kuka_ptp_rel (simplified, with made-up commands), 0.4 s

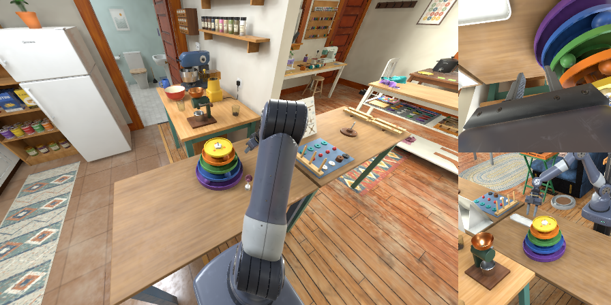R joints 43 42 77 31 47 -71, 531 -319 174, 46 9 -88, -17 98 1, 42. Torso joints 516. Base. Head -30 42. Camera 14 111 749, 65 -37 -67, -49 -87 0

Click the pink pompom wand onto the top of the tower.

PTP_REL {A1 6.43, A2 6.72, A3 -3.28, A4 7.78, A5 12.81, A6 -32.14}
